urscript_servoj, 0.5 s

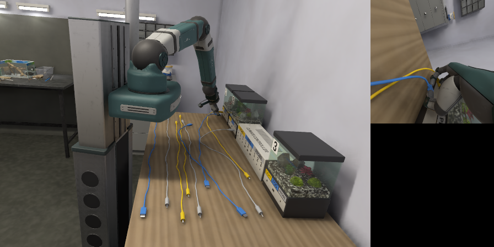R joints -68 66 85 -19 -44, 322 629 33, 50 13 -86, -21 98 2, 4, tips 17 32 107, 24 58 109, 7 45 63. Torso joints 721. Base. Camera 278 -789 491, -10 93 -35, 99 14 8
servoj([-1.1940, 1.1536, 1.4785, -0.3287, -0.7673])
rq_move(244)
set_thumb([0.017, 0.032, 0.107])
set_index([0.024, 0.058, 0.109])
set_middle([0.007, 0.045, 0.063])
set_torso([0.721])
set_base([0.000, 0.000, 0.0000])

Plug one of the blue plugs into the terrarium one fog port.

servoj([-1.1822, 1.1674, 1.5145, -0.4805, -0.7501])
rq_move(255)
set_thumb([0.018, 0.040, 0.101])
set_index([0.021, 0.045, 0.101])
set_base([0.000, 0.000, 0.0005])
